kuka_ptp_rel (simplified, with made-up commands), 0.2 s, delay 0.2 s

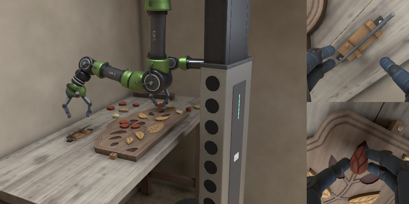R joints -26 -28 120 13 -54 159, 317 -87 63, 1 0 -100, -74 -67 0, 22, tips 0 -19 145, 12 20 146, -12 20 146. L joints 13 -6 109 -26 -72 -139, 458 353 103, 0 0 -100, 61 79 0, 67, tips 0 43 145, 12 -42 147, -12 -42 147. Torso joints 730. Base. Camera -679 1157 560, 61 -73 -29, -77 -63 -3

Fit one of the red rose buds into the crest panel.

R: GRIP(7.5)
L: PTP_REL {A1 -0.01, A2 -0.03, A3 0.05, A4 -0.01, A5 -0.01, A6 0.00}
L: GRIP(66.9)
